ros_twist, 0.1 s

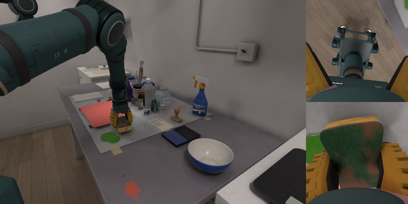R 646 -211 50, 0 0 -100, 67 -74 0, 50. L 516 49 327, 0 0 -100, 0 -100 0, 87. Camera -16 -501 427, 91 19 -36, 21 -98 0

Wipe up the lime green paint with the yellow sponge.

right_twist: {linear: {x: -0.125, y: 0.063, z: -0.015}, angular: {x: -0.02, y: -0.06, z: 0.50}}
right_gripper: {position: 0.047}
left_twist: {linear: {x: 0.000, y: 0.000, z: 0.000}, angular: {x: 0.00, y: 0.00, z: 0.00}}
left_gripper: {position: 0.087}
